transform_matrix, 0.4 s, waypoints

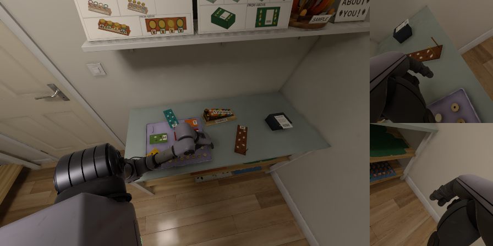R 410 -300 147, 0 0 -100, 99 15 0, 96, tips 15 -12 123, 26 105 124, 5 106 125, -16 106 122, -40 102 103. L 410 299 147, 0 0 -100, -99 15 0, 71, tips 15 12 123, 26 -104 125, 5 -43 75, -11 -40 67, -27 -37 60. Base. Head 65 54. Camera 191 67 802, 25 54 -80, 91 -42 0
right matrix: -0.146 0.989 0.000 0.410 0.989 0.146 -0.001 -0.300 -0.001 0.000 -1.000 0.147; gripper: 0.096; thumb: 0.015 -0.012 0.123; index: 0.026 0.105 0.124; middle: 0.005 0.106 0.125; ring: -0.016 0.106 0.122; little: -0.040 0.102 0.103
left matrix: -0.153 -0.988 0.003 0.410 -0.988 0.153 0.001 0.299 -0.002 -0.003 -1.000 0.147; gripper: 0.071; thumb: 0.015 0.012 0.123; index: 0.026 -0.104 0.125; middle: 0.005 -0.043 0.075; ring: -0.011 -0.040 0.067; little: -0.027 -0.037 0.060
base: 0.000 0.000 0.000
head: 1.138 0.934

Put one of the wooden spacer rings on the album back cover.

left matrix: -0.409 -0.913 0.003 0.411 -0.913 0.409 0.003 0.303 -0.004 -0.002 -1.000 0.108; gripper: 0.049; thumb: 0.015 -0.002 0.124; index: 0.024 -0.085 0.120; ring: -0.011 -0.040 0.066
